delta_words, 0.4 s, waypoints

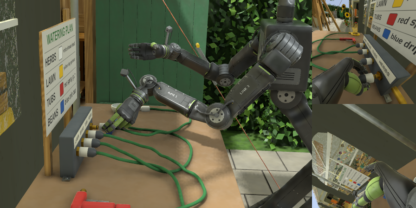R -41 290 1825, -14 -16 -98, -99 3 14, 96, tips 15 -12 123, 21 106 124, 4 106 125, -13 107 122, -28 104 102. L -160 524 1466, -69 72 0, -1 0 100, 23, tips 15 -27 125, 24 -64 125, 6 -65 125, -10 -43 56, -22 -42 51. Camera 600, 1 28 96, 100 -3 0

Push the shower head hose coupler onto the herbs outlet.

R right 1 L left 3 up 1 tipaway 0 close 15t501483496i499508498m500509497r500500500l501500500
